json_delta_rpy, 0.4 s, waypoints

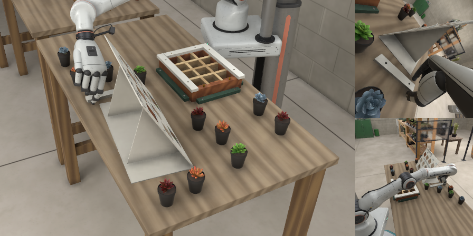R 699 533 22, 24 9 -97, -35 94 0, 22, tips 21 36 176, 21 98 178, 9 62 105, -14 57 94, -30 56 85. Base. Camera 580 1884 914, -11 -79 -60, -99 13 1

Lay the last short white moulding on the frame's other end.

{"arm": {"position": {"x": -0.6, "y": -0.7, "z": -2.4}, "grip": 0.12, "thumb": {"thumb_x": 0.7, "thumb_y": 4.1, "thumb_z": -1.1}, "index": {"index_x": 0.9, "index_y": -4.0, "index_z": -1.0}, "middle": {"middle_x": 0.0, "middle_y": -1.0, "middle_z": -5.0}, "ring": {"ring_x": 0.0, "ring_y": 0.0, "ring_z": -4.0}, "little": {"little_x": 1.0, "little_y": 0.0, "little_z": -4.0}}, "base": {"forward": -0.1, "left": 0.0, "turn_left": 0.0}}
